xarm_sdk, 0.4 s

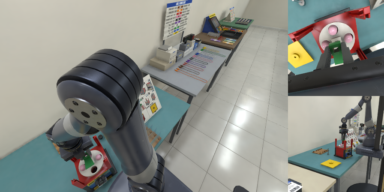R 337 124 974, 0 0 -100, -22 -97 0, 27. Base. Camera -6 92 1560, 47 -54 -70, -75 -66 0
arm.set_servo_cartesian([336.7, 124.5, 974.5, 179.9, -0.2, -12.8])
arm.set_gripper_position(208)
base.move(0.0, 0.0, 0.0)

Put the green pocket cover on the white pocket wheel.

arm.set_servo_cartesian([324.6, 126.3, 967.7, 179.9, -0.2, -12.6])
arm.set_gripper_position(147)
base.move(0.0, 0.1, 0.0)
